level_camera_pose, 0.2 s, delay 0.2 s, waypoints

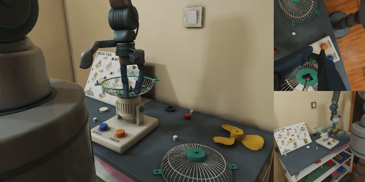R -39 251 701, 1 100 -3, -99 1 -16, 20. Base. Camera 464, -1 33 94, 100 4 0
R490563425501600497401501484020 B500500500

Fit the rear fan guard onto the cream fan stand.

R490564425501600497401501484000 B501500500
